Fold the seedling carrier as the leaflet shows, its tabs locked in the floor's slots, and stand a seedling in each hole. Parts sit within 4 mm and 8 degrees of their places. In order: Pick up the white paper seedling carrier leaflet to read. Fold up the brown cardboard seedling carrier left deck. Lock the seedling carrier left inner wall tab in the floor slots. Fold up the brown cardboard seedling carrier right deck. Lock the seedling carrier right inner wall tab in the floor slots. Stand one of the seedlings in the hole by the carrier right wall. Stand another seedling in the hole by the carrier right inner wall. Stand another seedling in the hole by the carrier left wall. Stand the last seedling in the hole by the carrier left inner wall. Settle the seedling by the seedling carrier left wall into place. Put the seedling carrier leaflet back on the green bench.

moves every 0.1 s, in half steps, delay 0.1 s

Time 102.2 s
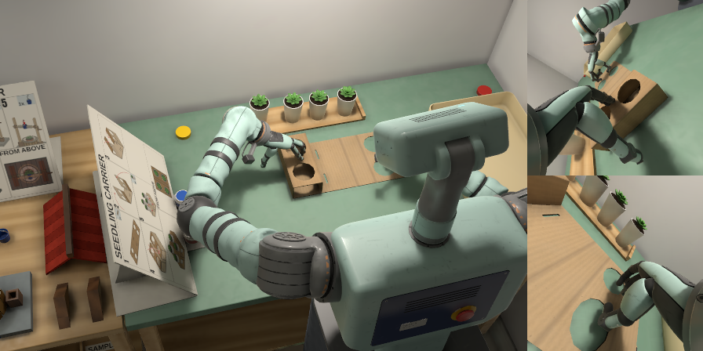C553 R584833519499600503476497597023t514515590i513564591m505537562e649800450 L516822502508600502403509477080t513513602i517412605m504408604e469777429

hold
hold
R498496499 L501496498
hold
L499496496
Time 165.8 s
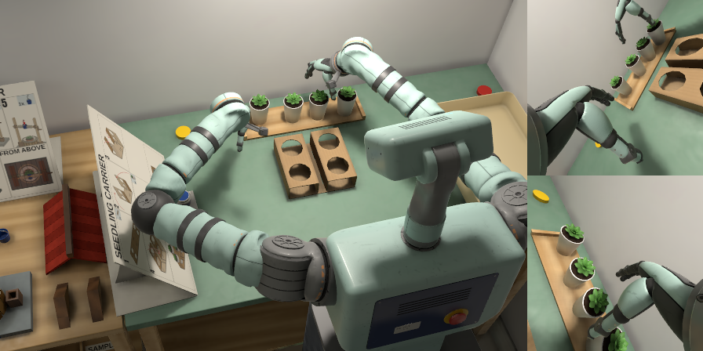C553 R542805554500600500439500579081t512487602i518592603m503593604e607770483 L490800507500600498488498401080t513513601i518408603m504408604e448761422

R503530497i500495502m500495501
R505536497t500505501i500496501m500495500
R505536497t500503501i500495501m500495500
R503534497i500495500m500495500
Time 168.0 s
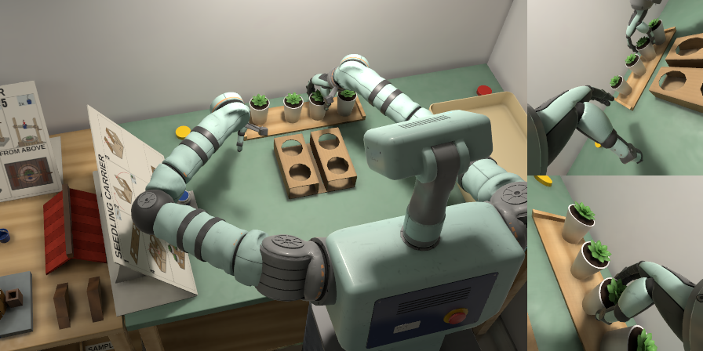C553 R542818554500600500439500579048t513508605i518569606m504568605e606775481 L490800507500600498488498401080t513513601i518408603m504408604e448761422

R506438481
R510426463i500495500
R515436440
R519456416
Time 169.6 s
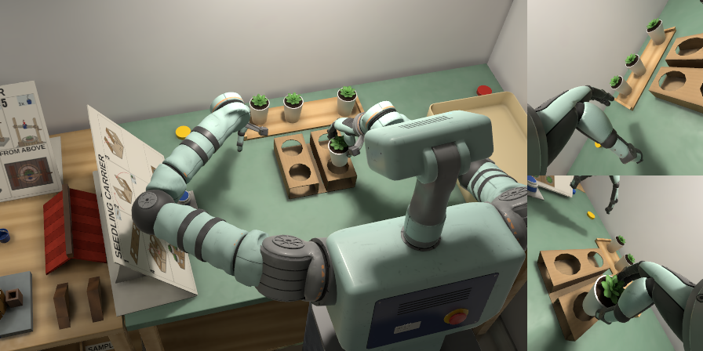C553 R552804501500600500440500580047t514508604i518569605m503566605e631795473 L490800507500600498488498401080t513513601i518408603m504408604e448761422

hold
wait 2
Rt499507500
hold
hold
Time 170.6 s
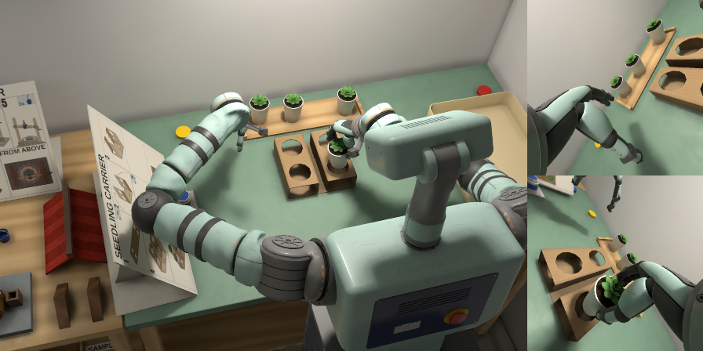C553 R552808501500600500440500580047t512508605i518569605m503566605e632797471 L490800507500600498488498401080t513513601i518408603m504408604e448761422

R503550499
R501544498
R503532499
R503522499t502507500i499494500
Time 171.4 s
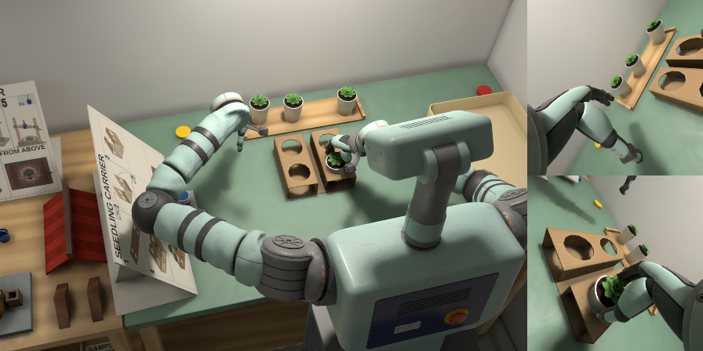C553 R552820501500600500439500580047t513508605i517569606m503566605e634802467 L490800507500600498488498401080t513513601i518408603m504408604e448761422

hold
R503496499
R503496499
hold
Rt500508499
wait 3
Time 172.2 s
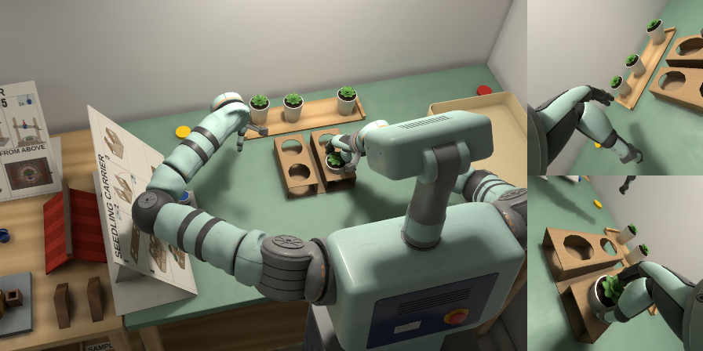C553 R552820501500600500439500580047t513508604i517569606m503566605e635802467 L490800507500600498488498401080t513513601i518408603m504408604e448761422

hold
Rt500507500
R501498498500498500500t500503500i500497500m500499500
R501500498t500499500i500501500m500501500
R501500498500498500500
R501500496500496500500t500499500i500502500m500502500
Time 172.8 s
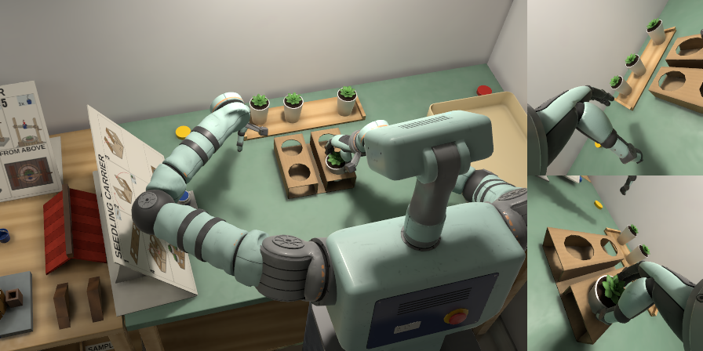C553 R552820501500600500439500579049t513507604i517570606m503567605e635802467 L490800507500600498488498401080t513513601i518408603m504408604e448761422

R503498499500496500500t500498500i500502500m500503500
R503490499500496500500t500497500i500504500m500504500
R502456501t500492500i500509500m500511500
R503424505t500488500i500512500m500515500
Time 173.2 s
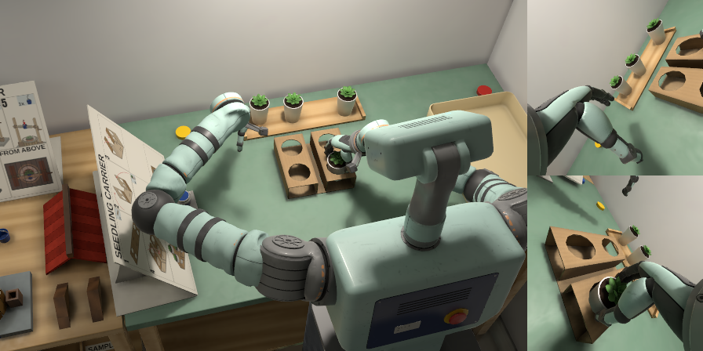C553 R552819501500600500436501577055t513505604i517573606m503570605e635800468 L490800507500600498488498401080t513513601i518408603m504408604e448761422

R505420523t500491500
R509432545
R514460568
R515486583502502501500
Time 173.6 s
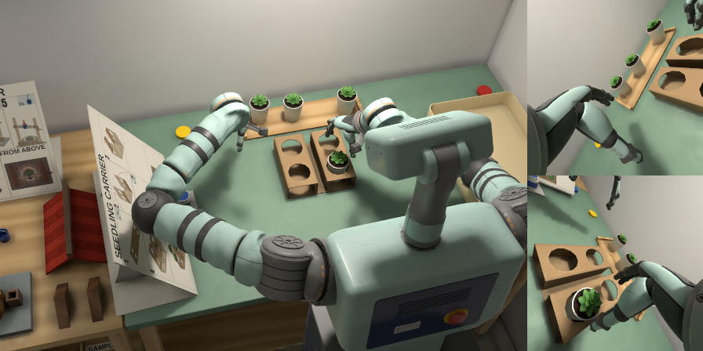C553 R553805506500600500436501577077t513494604i518584606m503584605e633793474 L490800507500600498488498401080t513513601i518408603m504408604e448761422

R516498587
R517500590
R519504592502502501500
R519504592
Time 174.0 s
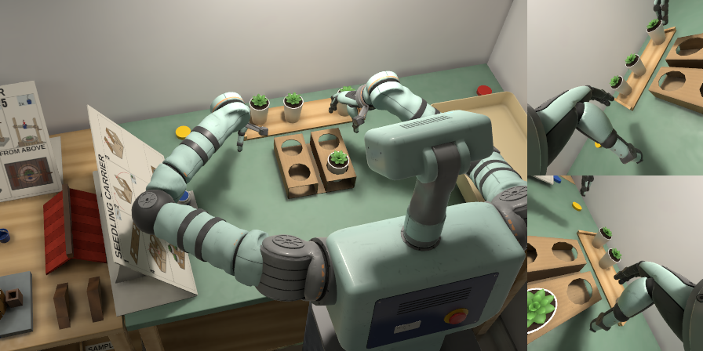C553 R557804528500600500437501578078t513494604i518584606m503584605e632786479 L490800507500600498488498401080t513513601i518408603m504408604e448761422

R517504592
R517502592502502501500
R517504590
R515504583
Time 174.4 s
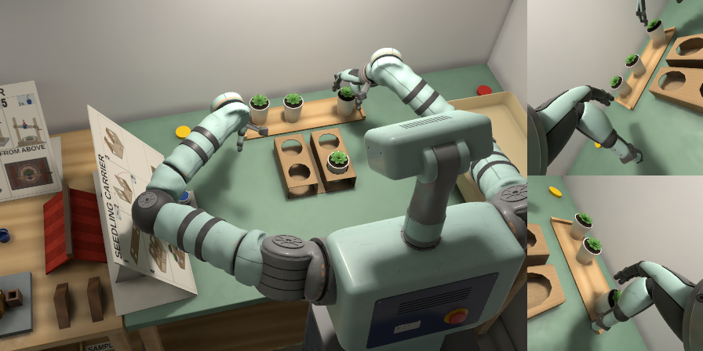C553 R560805546500600499438501578078t513494604i518584606m503584605e628781482 L490800507500600498488498401080t513513601i518408603m504408604e448761422

R511500550
R506498514
hold
hold
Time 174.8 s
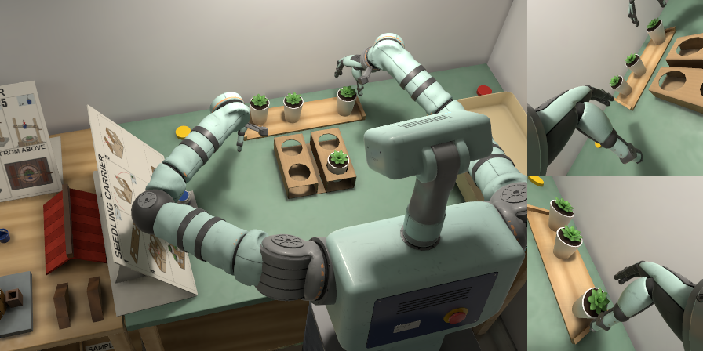C553 R562805558500600500438500578078t513494604i518584606m503584605e623775484 L490800507500600498488498401080t513513601i518408603m504408604e448761422

R501512496t500503500i500498500m500497500
R501528498t500506500i500496500m500495500
R503536499m500495500
R503536497t500505500i500497499m500495500
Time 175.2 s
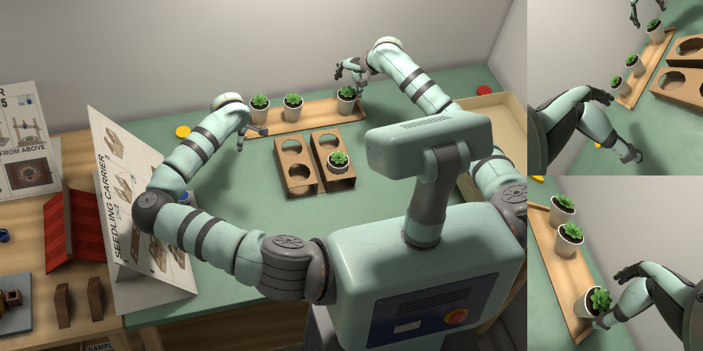C553 R562809558500600500438500578072t513497604i517582606m503582605e622776484 L490800507500600498488498401080t513513601i518408603m504408604e448761422

R503532497t500505500i500497500m500495500
R503528497t500505500i500496500m500495500
R501522496t500505500i500495500m500495500
R501514496t500505500m500495500
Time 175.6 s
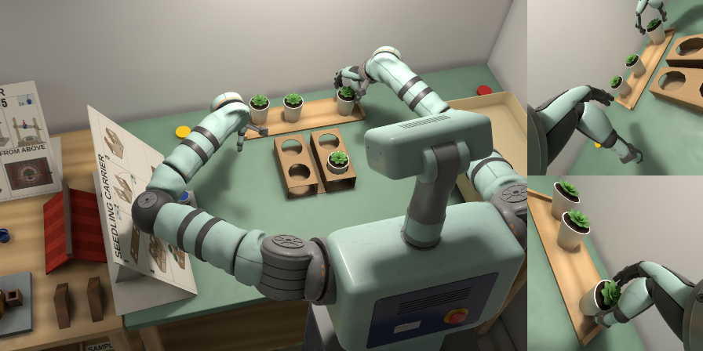C553 R562817558500600500438500578059t513504604i517577606m503575605e622779482 L490800507500600498488498401080t513513601i518408603m504408604e448761422

Rt500505500i500496500m500495500
Rt500505500i500495500m500495500
R501496498t500504500m500495500
Rt500499500i500495500m500501500
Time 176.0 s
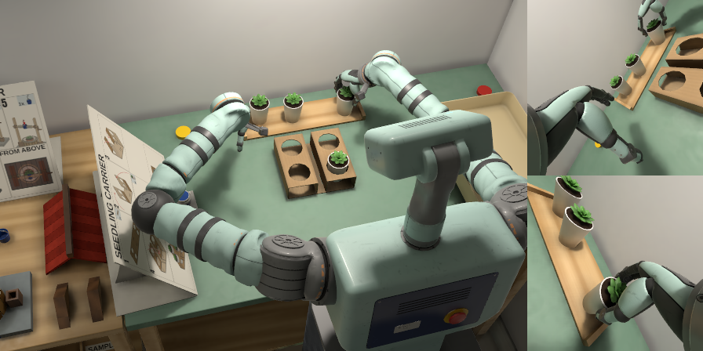C553 R562819558500600500438500578050t513508604i517572605m503570605e622780482 L490800507500600498488498401080t513513601i518408603m504408604e448761422

Rt500504500i500499500m500499500
Rt500509500i500497500m500498500
Rt500510500i500497500
Ri500495500m500497500
Rm500496499
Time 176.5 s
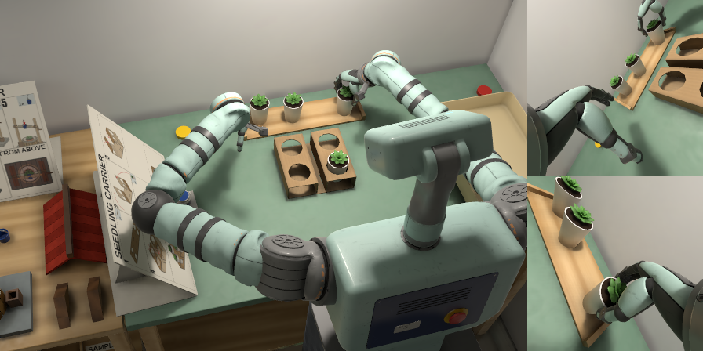C553 R562819558500600500438500578048t513510605i518571605m503570606e621780482 L490800507500600498488498401080t513513601i518408603m504408604e448761422

hold
R503494497
R503482497
R502466494
R497444484
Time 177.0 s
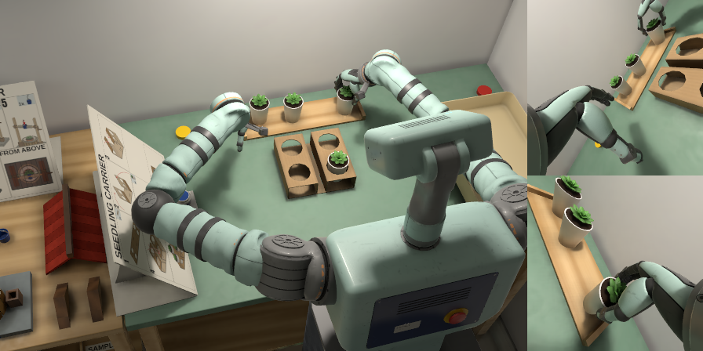C553 R562818558500600500438500578048t513509605i518570606m503569605e622780482 L490800507500600498488498401080t513513601i518408603m504408604e448761422

R492428472
R485434449500498500500
R475452427498494499500
R470474410498488499500
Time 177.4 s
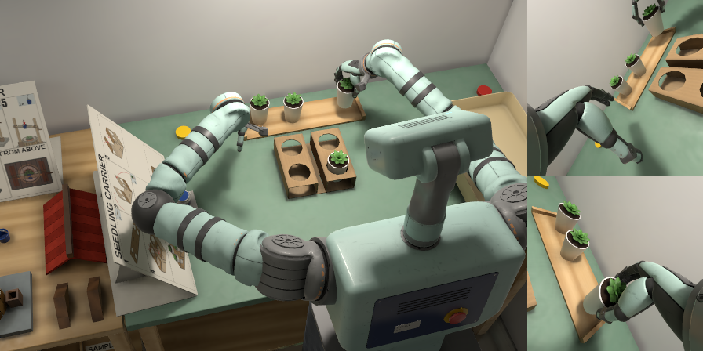C553 R559804550500600501437500578048t513509605i518570606m503569605e626780482 L490800507500600498488498401080t513513601i518408603m504408604e448761422

R468490404500484500500
R466498403499482502500
R467500407497482501500
R474504424498488499500
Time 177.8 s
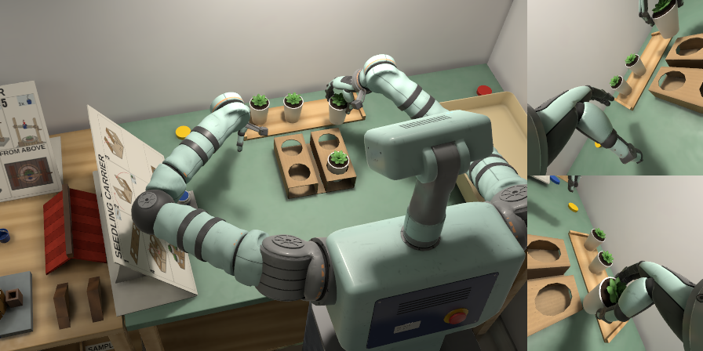C553 R552802532500600501430499571048t513509605i518570606m503569605e628785480 L490800507500600498488498401080t513513601i518408603m504408604e448761422

R482506446498494499500
R491502470
hold
hold
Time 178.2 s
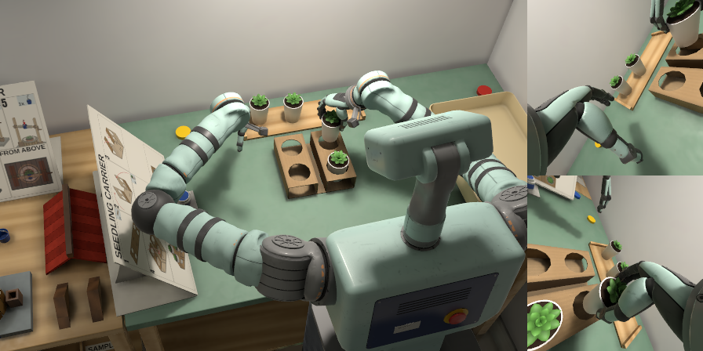C553 R548803521500600501426500567048t513509605i518570606m503569605e628788478 L490800507500600498488498401080t513513601i518408603m504408604e448761422

hold
R503516499
R503536499
R503546499
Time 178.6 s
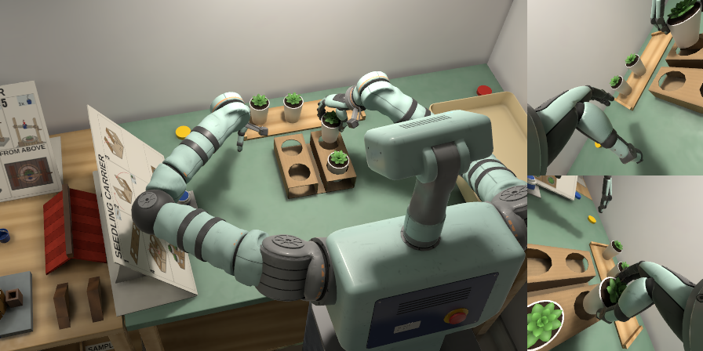C553 R548805521500600500426500567048t513509605i518570606m503569605e628789477 L490800507500600498488498401080t513513601i518408603m504408604e448761422

R503550499t501509499
R503544499
R501534496
R501524496
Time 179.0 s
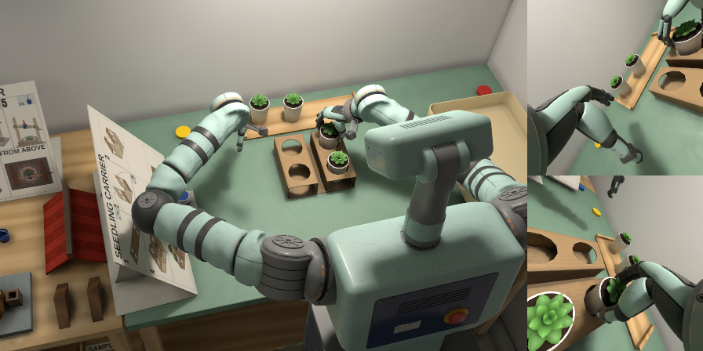C553 R548816521500600500426500567048t513509605i518570606m503569605e629794474 L490800507500600498488498401080t513513601i518408603m504408604e448761422

R501514498
R503504499
hold
hold
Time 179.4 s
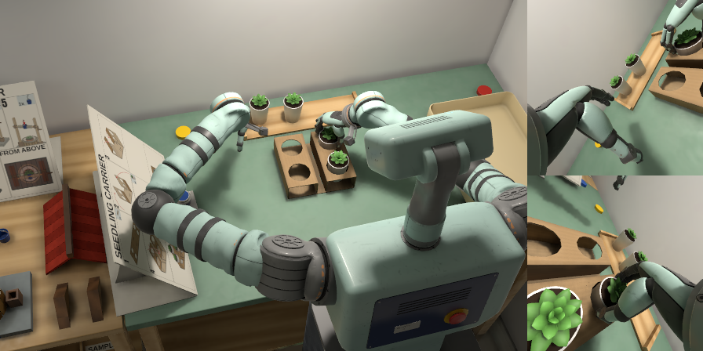C553 R548820521500600500426500567048t513509605i518571606m503569605e629795473 L490800507500600498488498401080t513513601i518408603m504408604e448761422

R501498498t500506500i500496500m501498500 Lt500500501i500503502m500502502
R501498498500502500500t500502500i500499500m500499500 Lt500494503i500505502m500504501
R503498499500504500500t500499500i500501500m500501500 Lt500496502m500505501
R503498499500504500500t500499500i500502500m500501500 Lt500495502i500503501m500505500
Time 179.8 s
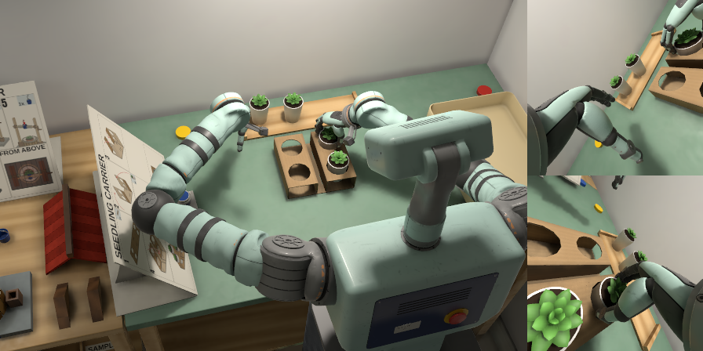C553 R548820521500600500426500568049t513509605i518571606m503570605e629795472 L490800507500600498488498401080t513511603i518411604m504411605e448761422

R501498498500504500500t500498500i500502500m500502500 Lt500497501i500503501m500504500
R503490499t500498500i500503500m500503500 Li500503501
R506454500500502500500t500494500i500505500m500506500 Lt500498501i500503501
R513420500500504500500t500489500i500510500m500511500 Lt500490502i500508501m500504500
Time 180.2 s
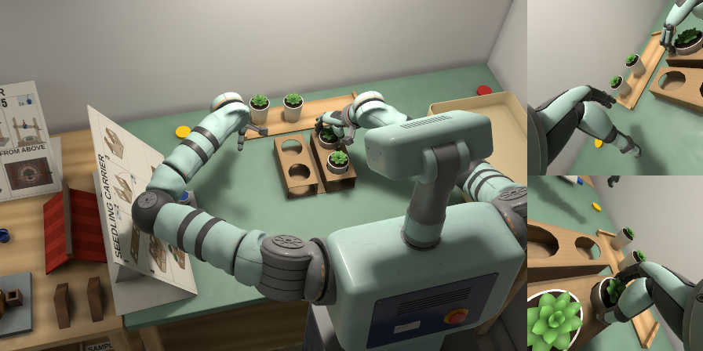C553 R548817521500600500428500570056t513505605i518575606m503574605e628794473 L490800507500600498488498401079t513507604i518415606m504415605e448761422

R538426506500508500500t500489500i500509500m500511500 Lt499497500i500501500m500502500
R569448514500514500500m500507500 L507496504t499500499i500498499m500499500
R591468519500520500500 L529500533502498501500t500503499m500498500
R603478521500522500500 L553502563502494501500
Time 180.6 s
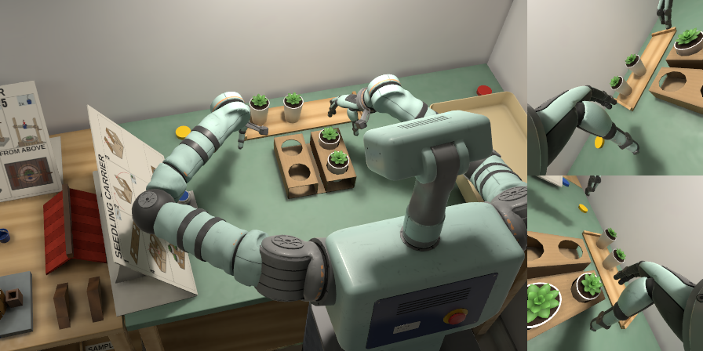C553 R558805523500600500434500575077t513495605i518584606m503584605e634790476 L491800509500600499489499401074t513503605i518417606m504417605e449761422

R606484524500522500500 L563502577502492501500
R606484524500522500500e564496485 L567502580502494501500t500501500
R605482521500522500500e560494484 L565502580502494501500
R603482521501522498500e558490483 L563504577502492501500
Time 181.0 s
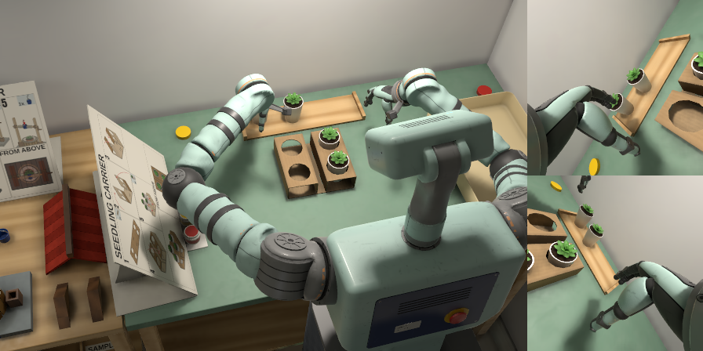C553 R581802528499600500448499585077t513494605i518584606m503584605e649790473 L504801526500600499493499400077t513506604i518416605m504416605e461764438

R603482521499522497500e556486482 L561504577
R603482521498522499500 L561506578504494501500
R603482521500522500500 L563510579504494499500
R594484520501522498500 L559514572
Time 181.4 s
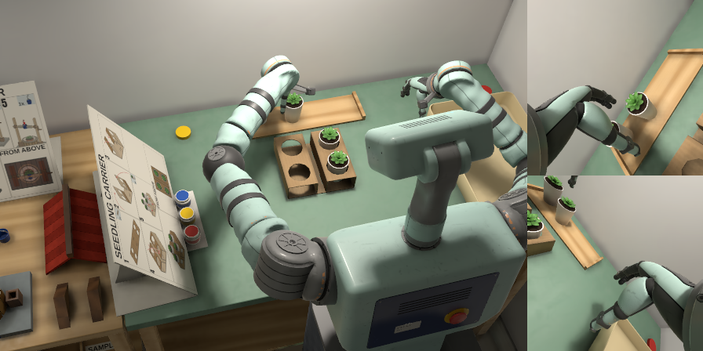C553 R604799533500600500463500593077t513494605i518584606m503584605e663787468 L518804543500600499498499400077t513506605i518416605m504416605e482763452

R557488512 L535508541
R516492501500504500500 L511500510
hold
R493496496501500498500
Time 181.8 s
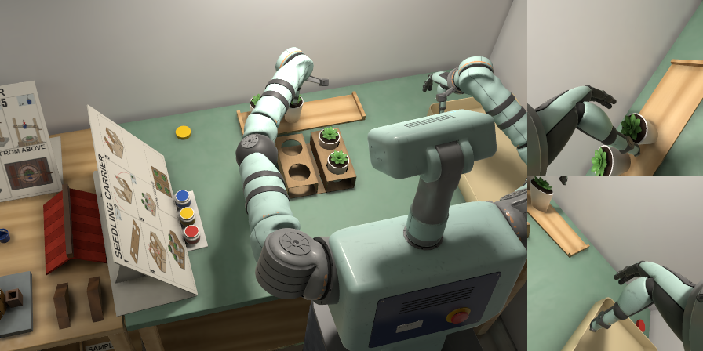C553 R615797535499600500471500596077t513494605i518584606m503584605e670784465 L524806551500600500499500400077t513506605i518416605m504416605e498761458

hold
hold
L499496496
hold
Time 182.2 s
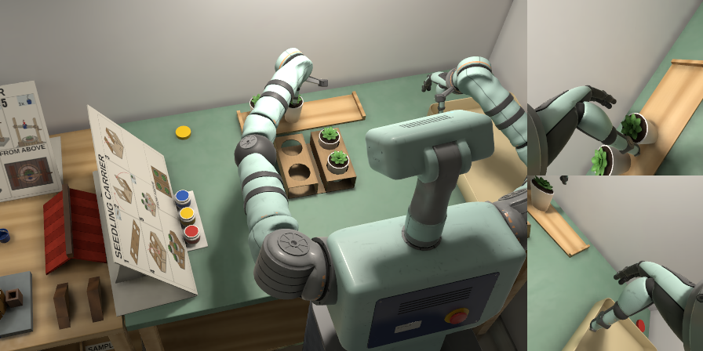C553 R615797535500600500470500596077t513494605i518584606m503584605e670784465 L524806551500600500499500400077t513506605i518416605m504416605e498761458

R496496499
hold
hold
hold
L502510494t500495500i500506500m500505500
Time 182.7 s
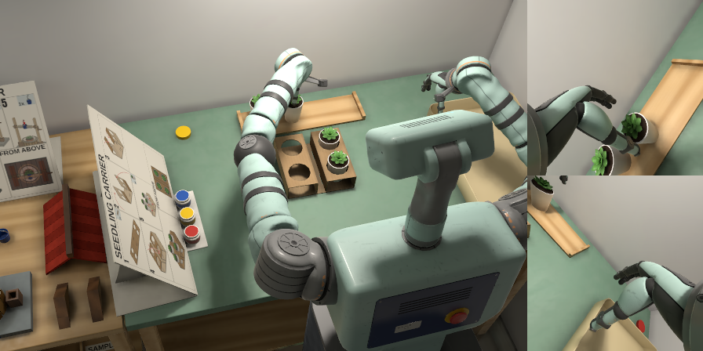C553 R614797535500600500470500595077t513494605i518584606m503584605e669784465 L524806551500600500499500400077t513506605i518416605m504416605e498761458

L502524494
L499532496i500505500m500505500
L499536496t500497500i500505500m500505500
L497534495t500496500i500506500m500505500
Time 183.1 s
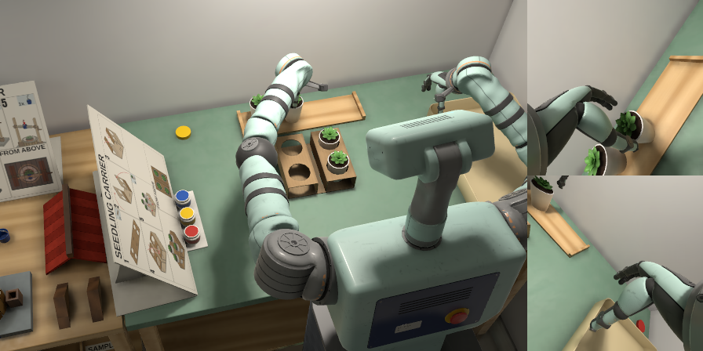C553 R615797535500600500470500596077t513494605i518584606m503584605e669784465 L525811551500600500499500400067t513501605i518422605m504421605e499763458

L499528496t500496500i500506500m500505500
L499520496t500496500i500506500m500505500
L500514494t500496500i500505500m500505500
Lt500496500i500505500m500505500
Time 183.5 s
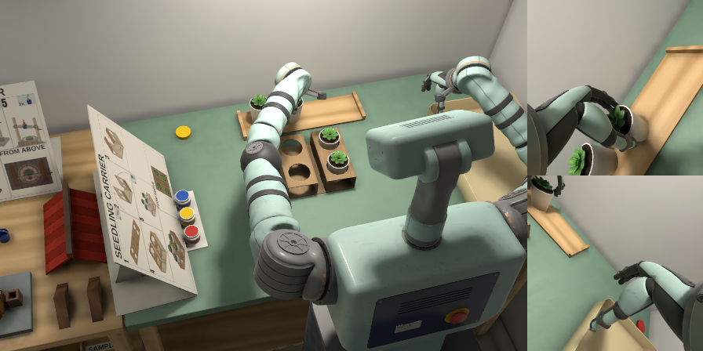C553 R615797535500600500470500596077t513494605i518584606m503584605e669784466 L524818551500600500499500400056t513497605i518429605m504427605e502766457

Lt500496500i500505500m500505500
L497496495t500501500i500501500m500505500
Li500499500m500502500
Lt500496500i500502500m499500500
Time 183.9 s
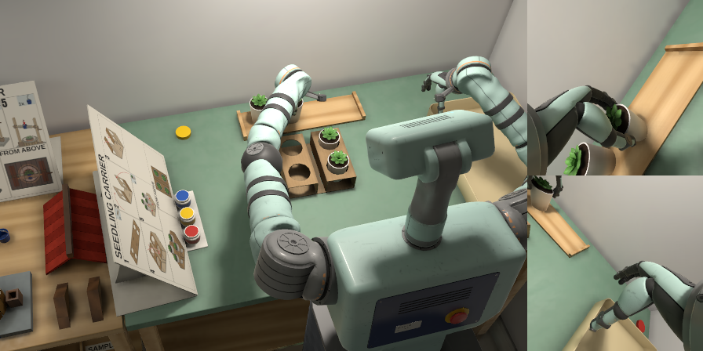C553 R615797535500600500470500596077t513494605i518584606m503584605e669784465 L524819551500600500499500400050t513495605i518433605m503432605e502767457

Lt500490500i500506500m500501500
Lt500490500
Lm500503500
Li499506499
Lm500503499
hold
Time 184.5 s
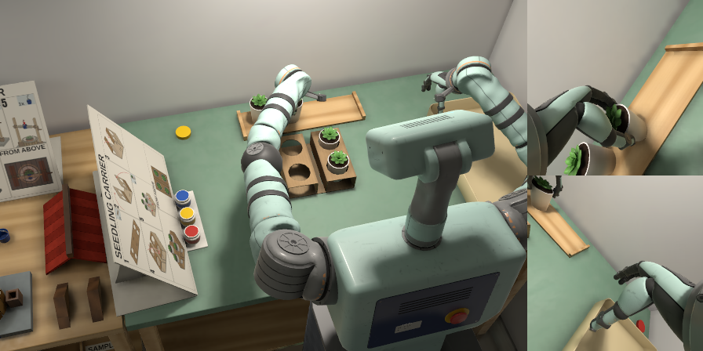C553 R615797535500600500470500596077t513494605i518584606m503584605e669784465 L524819551500600500499500400048t513494605i518434605m503432605e502767457

hold
hold
L498496493
hold
L497496495
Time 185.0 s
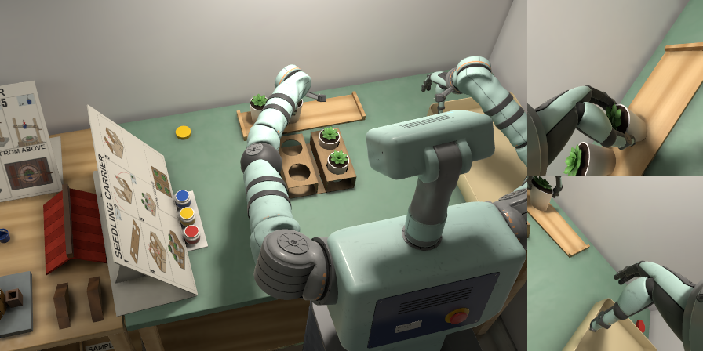C553 R615797535500600500470500596077t513494605i518584606m503584605e669784465 L524819551500600500499500400048t513494605i517434605m503432605e501767457

hold
hold
L497480495
L498460493
L500438479
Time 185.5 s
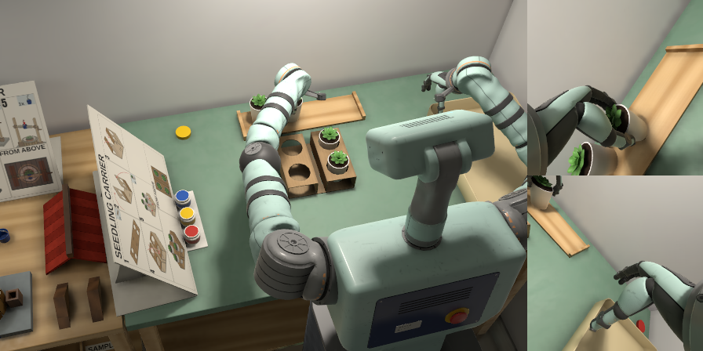C553 R615797535500600500470500596077t513494605i518584606m503584605e669784465 L524817551500600500499500400048t513494605i517434605m503432605e501766457

L502424461e442480490
L502434435e425488480
L504456411e417502469
L504478396
